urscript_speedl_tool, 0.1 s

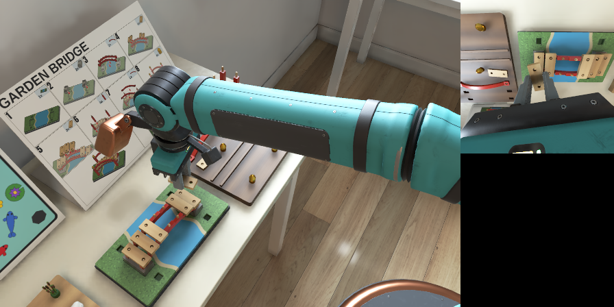R -104 668 463, 0 100 0, -36 0 -93, 23. Camera 786, -1 79 62, 100 1 0

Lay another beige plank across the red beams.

speedl(in_tool([0.007, 0.126, 0.017, -0.05, -0.01, 0.42]), a=5)
rq_move(254)
